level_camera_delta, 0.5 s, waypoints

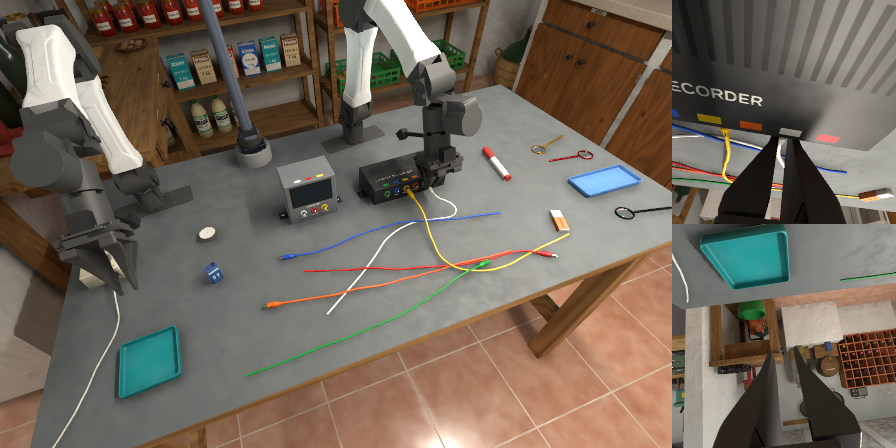R -363 445 294, 32 64 -69, 90 3 44, 19. L 197 561 640, 11 94 -31, 94 0 33, 9. Camera 599, -4 73 68, 100 6 0

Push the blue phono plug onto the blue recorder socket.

R500500500500500500500 L501493498499499500515
